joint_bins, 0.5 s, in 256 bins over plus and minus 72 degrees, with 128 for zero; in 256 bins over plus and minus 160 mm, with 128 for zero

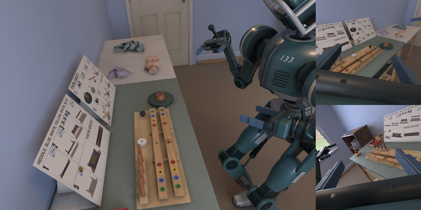R joints -9 21 69 144 -63 88 -10, 271 -298 325, 71 70 -7, 67 -70 -25, 110. L joints -6 29 36 142 -76 71 -43, 337 208 309, 54 -84 -7, -82 -51 -25, 110. Torso joints 380. Base. Camera 743 732 786, -15 -81 -57, -97 23 -8

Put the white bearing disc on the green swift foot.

128 128 128 128 128 128 128 255 128 128 128 128 128 128 128 255 128 184 185 119
